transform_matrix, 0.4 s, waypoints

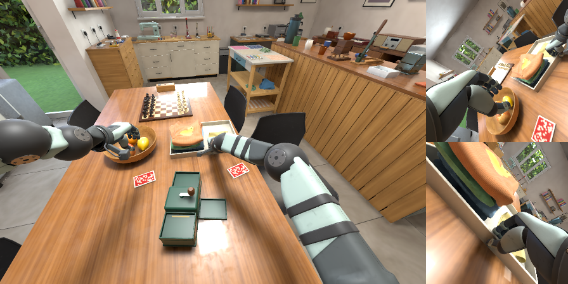R 696 12 775, 17 4 -99, 97 19 17, 2, tips 13 28 105, 17 43 105, 3 43 105, -11 42 103. L 511 262 999, 33 -3 -94, -94 7 -33, 29, tips 13 -19 104, 18 -60 106, 3 -60 105, -11 -60 102. Base. Head 0 42. Camera 139 2 1340, 74 0 -67, 0 -100 0
right matrix: -0.192 0.967 0.167 0.696 0.981 0.188 0.040 0.012 0.007 0.172 -0.985 0.775; gripper: 0.002; thumb: 0.013 0.028 0.105; index: 0.017 0.043 0.105; middle: 0.003 0.043 0.105; ring: -0.011 0.042 0.103
left matrix: -0.077 -0.941 0.330 0.511 -0.997 0.071 -0.031 0.262 0.006 -0.331 -0.944 0.999; gripper: 0.029; thumb: 0.013 -0.019 0.104; index: 0.018 -0.060 0.106; middle: 0.003 -0.060 0.105; ring: -0.011 -0.060 0.102
base: 0.000 0.000 0.000
head: 0.001 0.733

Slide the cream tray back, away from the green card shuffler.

right matrix: -0.201 0.966 0.165 0.700 0.980 0.197 0.040 0.012 0.006 0.169 -0.986 0.777; gripper: 0.000; thumb: 0.013 0.042 0.100; index: 0.017 0.039 0.104; middle: 0.004 0.039 0.103; ring: -0.009 0.036 0.100
left matrix: -0.076 -0.941 0.329 0.512 -0.997 0.068 -0.035 0.262 0.010 -0.331 -0.944 1.000; thumb: 0.013 -0.018 0.104; index: 0.017 -0.061 0.105
head: 0.001 0.734
